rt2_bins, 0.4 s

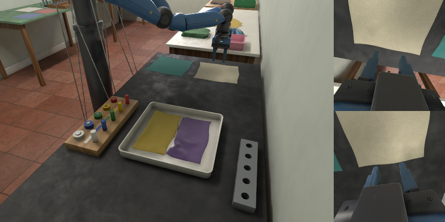R 625 106 120, 0 0 -100, 100 3 0, 45. L 619 290 120, 0 0 -100, -100 -3 0, 47. Base. Camera 703 -1109 594, -25 78 -58, 95 30 0

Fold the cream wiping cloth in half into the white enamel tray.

0 128 128 98 128 128 128 132 128 128 99 128 128 128 128 128 128 128
